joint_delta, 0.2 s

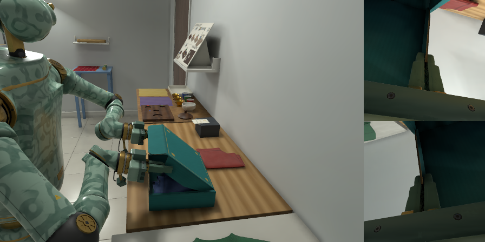R joints 63 36 -91 130 11 -116 -52, 509 -113 156, 98 -1 -20, 1 100 1, 3. L joints 63 36 -92 129 13 -119 -49, 511 119 158, 98 4 -20, -4 100 -1, 3. Torso joints 258. Base. Camera 424 -746 572, 18 91 -37, 98 -17 4

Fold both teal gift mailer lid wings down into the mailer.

R490497483490460501516501 L490496484485465497513501 B500500500
